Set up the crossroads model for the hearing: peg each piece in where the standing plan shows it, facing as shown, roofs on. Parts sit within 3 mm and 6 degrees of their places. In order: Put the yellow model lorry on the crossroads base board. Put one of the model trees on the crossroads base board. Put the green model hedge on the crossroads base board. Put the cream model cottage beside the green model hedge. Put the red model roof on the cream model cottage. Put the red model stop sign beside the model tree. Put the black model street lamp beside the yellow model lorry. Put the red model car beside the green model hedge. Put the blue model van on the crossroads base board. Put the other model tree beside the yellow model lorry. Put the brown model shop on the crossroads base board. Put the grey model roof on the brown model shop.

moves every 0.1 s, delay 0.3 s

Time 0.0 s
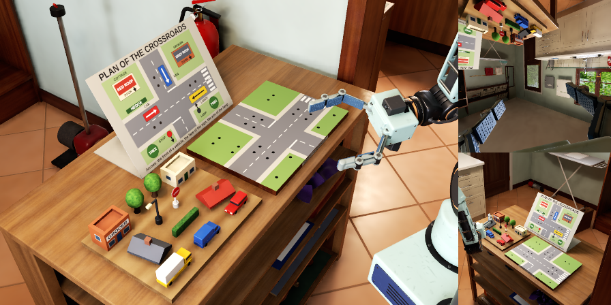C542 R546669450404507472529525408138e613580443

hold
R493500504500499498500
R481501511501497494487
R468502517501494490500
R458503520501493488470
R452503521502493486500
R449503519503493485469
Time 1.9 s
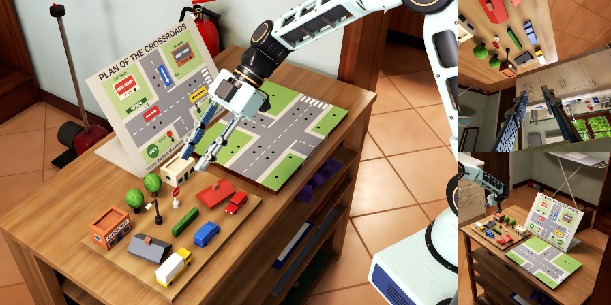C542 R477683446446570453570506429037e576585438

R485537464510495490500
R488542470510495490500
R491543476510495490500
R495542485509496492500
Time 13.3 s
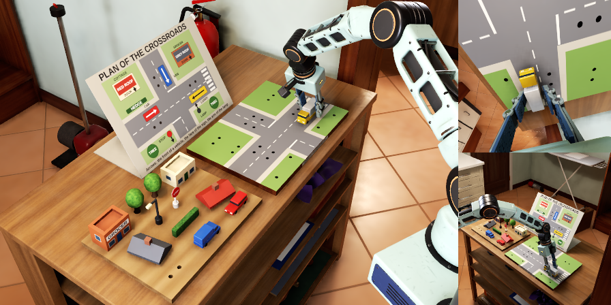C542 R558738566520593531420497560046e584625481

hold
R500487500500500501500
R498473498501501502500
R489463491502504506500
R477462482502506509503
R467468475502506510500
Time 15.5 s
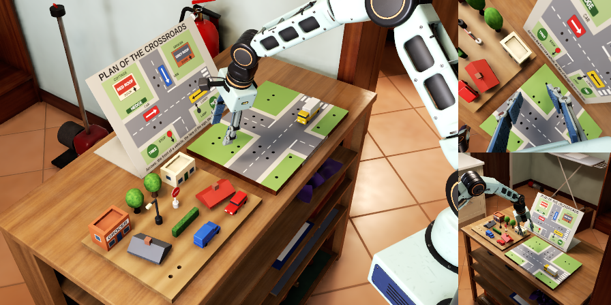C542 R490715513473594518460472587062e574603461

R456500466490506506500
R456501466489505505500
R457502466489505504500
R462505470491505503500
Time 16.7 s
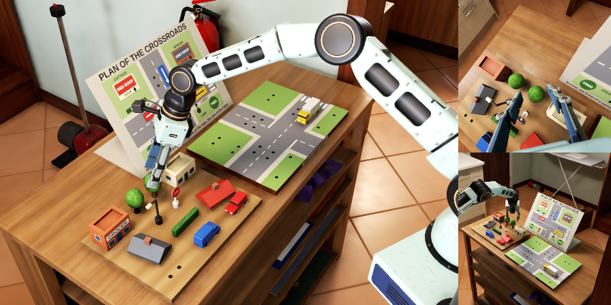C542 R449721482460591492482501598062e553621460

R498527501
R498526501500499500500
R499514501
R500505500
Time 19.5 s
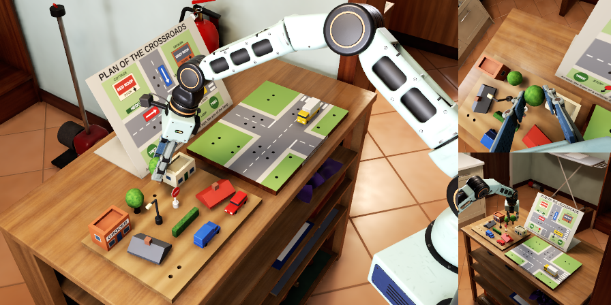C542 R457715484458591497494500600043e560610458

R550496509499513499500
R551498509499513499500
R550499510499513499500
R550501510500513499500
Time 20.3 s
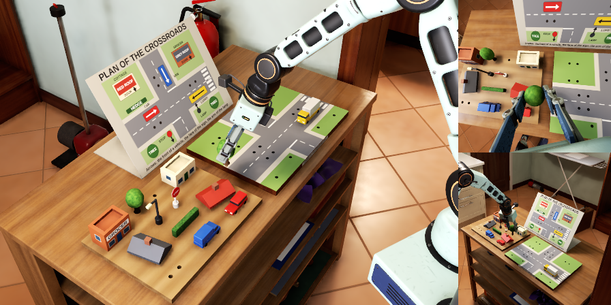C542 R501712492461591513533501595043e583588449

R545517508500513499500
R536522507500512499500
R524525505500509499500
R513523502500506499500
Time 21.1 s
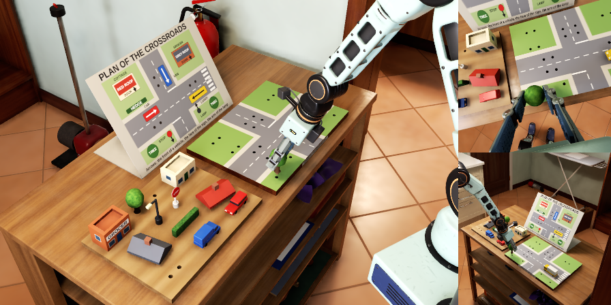C542 R528726497467592522559501581043e588587450

hold
R499500500
R498500500
R499501500
R500502500
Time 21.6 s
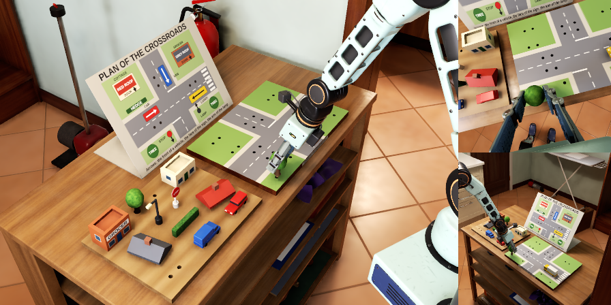C542 R528727497467592523559501580043e586588451

R500504500
R500506500
R499507500
R500506500
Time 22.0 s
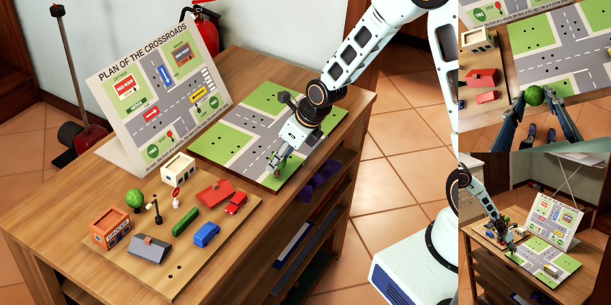C542 R528728497467592523559501580043e586588451

R500504500
hold
R500502500500500499500
hold
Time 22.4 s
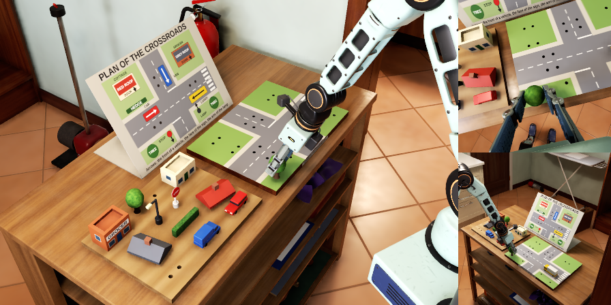C542 R528730497467592523559501580043e585590453

hold
R501502500499500500519
hold
R500501500500500500500
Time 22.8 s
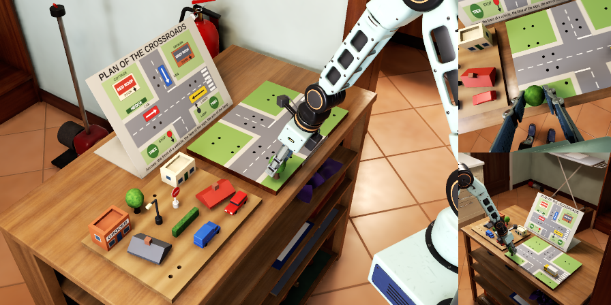C542 R528730497468592523559501580043e584590452

hold
hold
R500500501
hold
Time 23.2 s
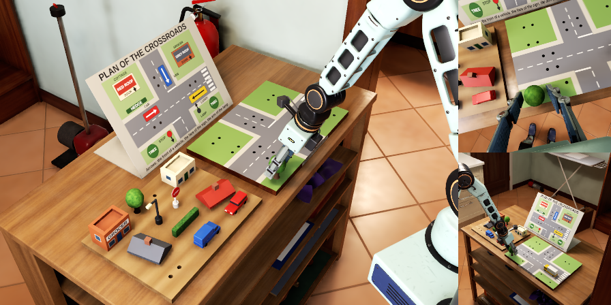C542 R528731497467592522559501580062e584590453

hold
R500486500
R499471499
R495463496
R488465491500500500509
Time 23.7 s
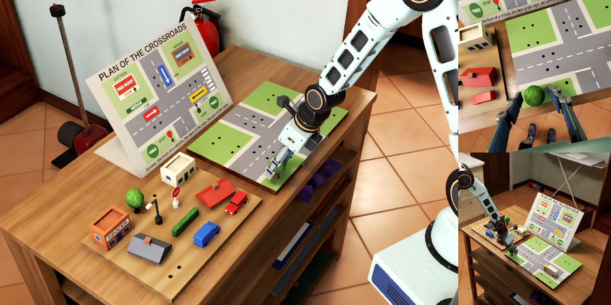C542 R528731497467592523559501580062e584590453

R475474483
R465484475500500500517
R459492471
R459496471500500499515
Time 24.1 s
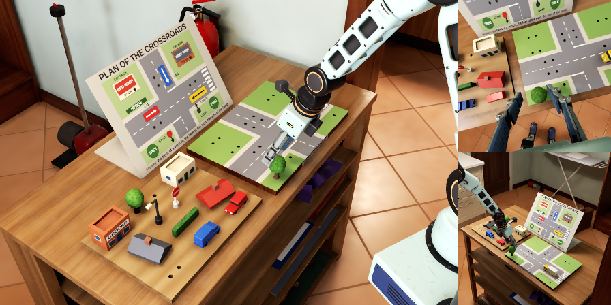C542 R526717496467592523559501580064e588583443

R459498471
R458500471500499500515
R459502471
R458503470500500500505
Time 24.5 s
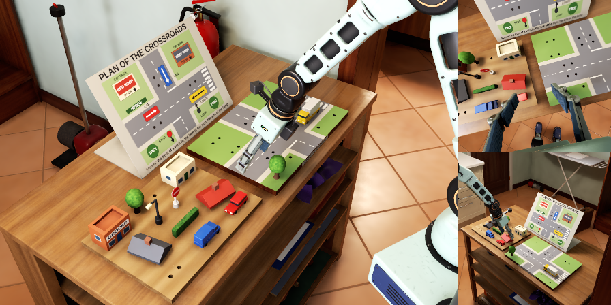C542 R509712484468592522559501581087e578582433

R459505470
R460509471
R462516473
R466522476
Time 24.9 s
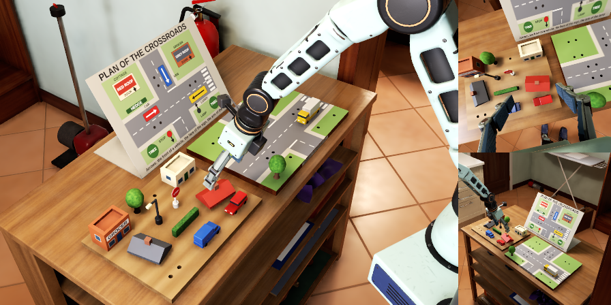C542 R491713471468592522559501581102e566584425

R474527482
R484528489
R492525495
R497518498
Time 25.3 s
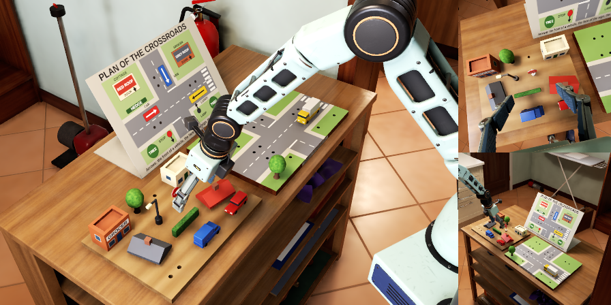C542 R475720459469593521559501581102e553592418

R500510499
hold
hold
hold
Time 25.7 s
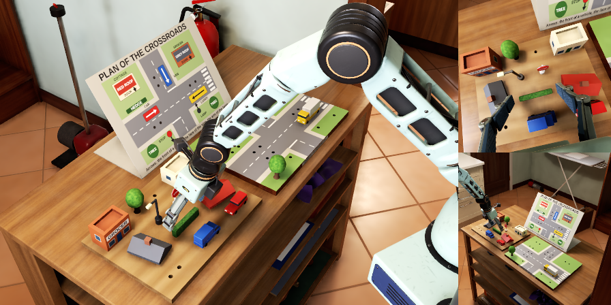C542 R470731455469593521559501581102e544599417

R500510501
R500519501499499500500
R500520500
R500512500500500500500
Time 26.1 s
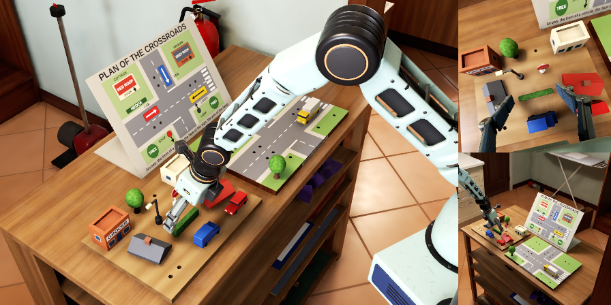C542 R470731455468593521559502581102e545599417

R500505500
R500501500
hold
R500500500500500500460
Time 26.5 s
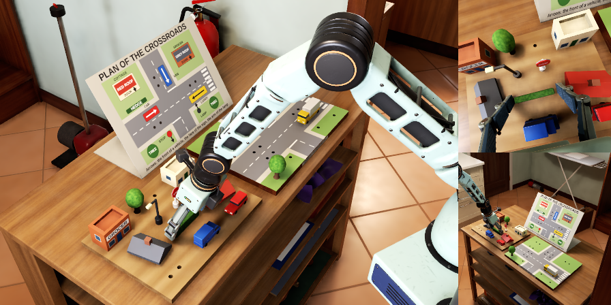C542 R470739455469593520558502581102e541603419

R500500500500500500460
R500501500500500500460
R500500500500500500460
R500500500500500500490
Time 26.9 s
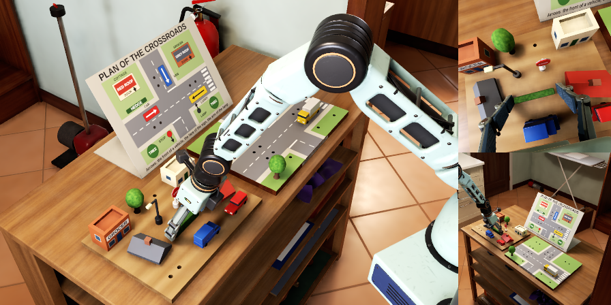C542 R470739455468593520559502581102e541603419

R500500500500500500490
R500500500500500500490
R500497500
R500494500
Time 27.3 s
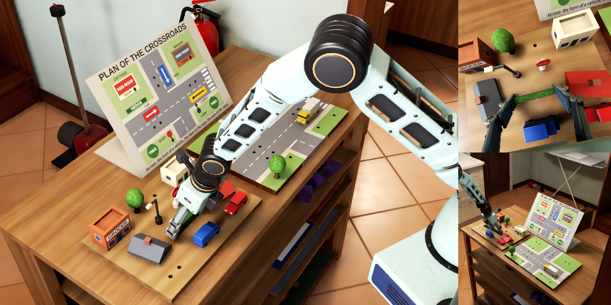C542 R470739455468593520559502581089e541603419

R500489500
R500487500
R500491500
R500497500
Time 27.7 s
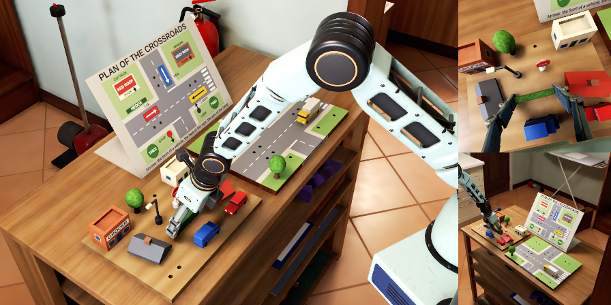C542 R470736455468593521559502581089e542602418

hold
hold
R501487502
R503475507
R510471521
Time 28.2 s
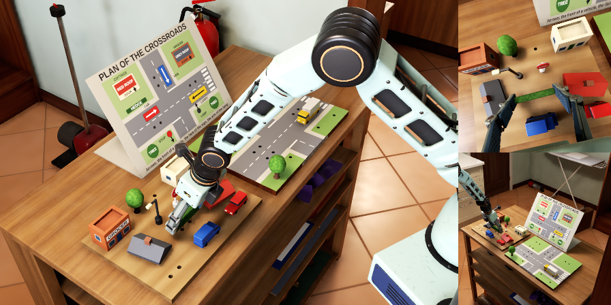C542 R470734455469593520559502581089e543601418

R516476536
R520484545
R521490549
R522495550
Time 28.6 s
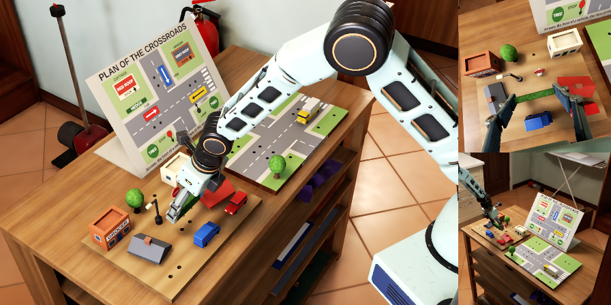C542 R472725460468592521559502581089e549596420

R522498550
R521500550
R521501550
R522502549
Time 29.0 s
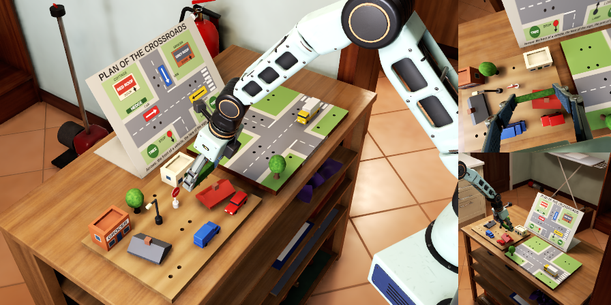C542 R481720480468593521558502581089e558593434

R522505549
R521509548501501501500
R520514546
R517520538
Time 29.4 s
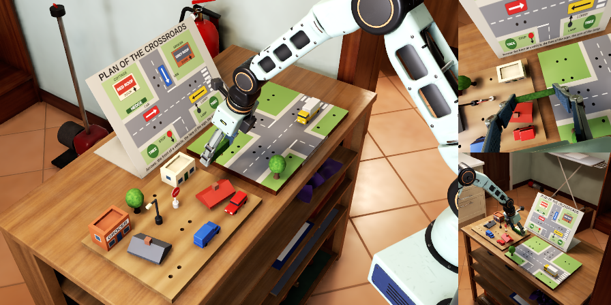C542 R492720505468592521559502581089e567598451

R513524528
R506524515
R502519506
R500510501
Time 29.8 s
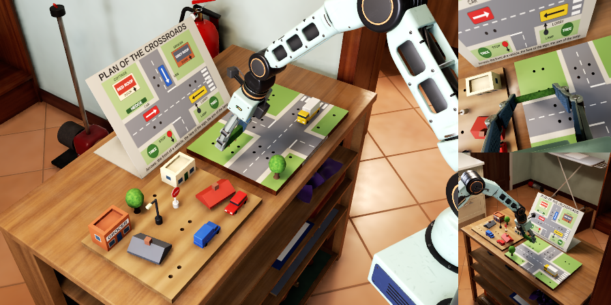C542 R499726522468592522559502580089e571604461

R500503500
hold
hold
R500502500
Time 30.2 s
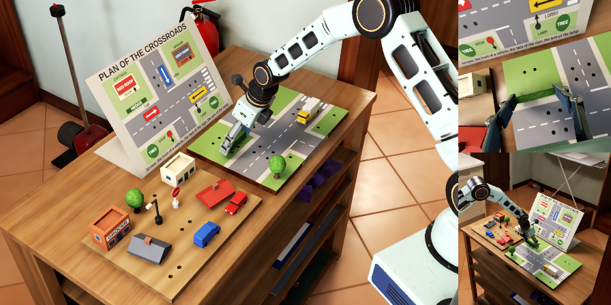C542 R501734526467592522560502580089e570610465

R500504500
R500505500
R500506499499500499500
R500507499
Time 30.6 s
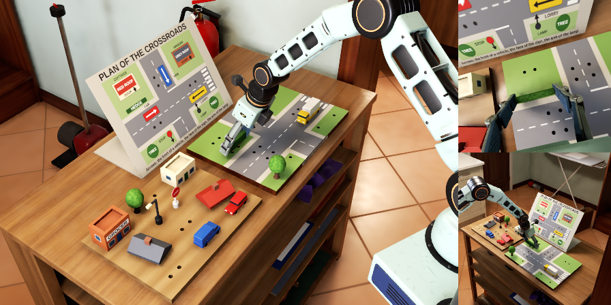C542 R501735526467592522560502580089e570610466

R500508500500500500500
R500504500
hold
R500502500
